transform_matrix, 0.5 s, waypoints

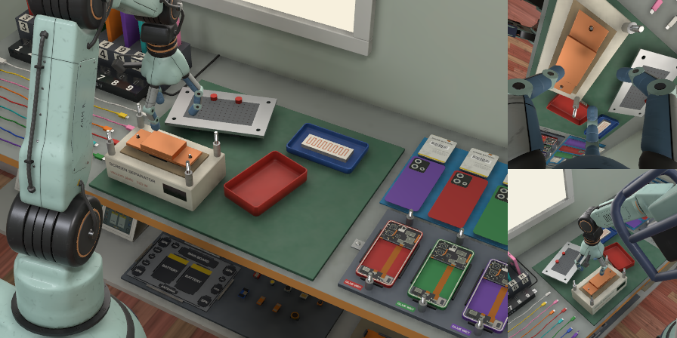R 401 96 164, 2 0 -100, 100 4 2, 79, tips 0 -51 147, 39 23 146, -40 23 147. Base. Camera -679 -787 1222, 63 40 -66, 52 -85 -2
matrix: -0.036 0.999 0.016 0.401 0.999 0.036 0.001 0.096 0.000 0.016 -1.000 0.164; gripper: 0.079; thumb: 0.000 -0.051 0.147; index: 0.039 0.023 0.146; middle: -0.040 0.023 0.147
base: 0.000 0.000 0.000

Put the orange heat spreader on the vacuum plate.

matrix: -0.013 1.000 0.007 0.374 1.000 0.013 0.000 0.091 0.000 0.007 -1.000 0.137; gripper: 0.086; index: 0.044 0.026 0.147; middle: -0.044 0.025 0.147
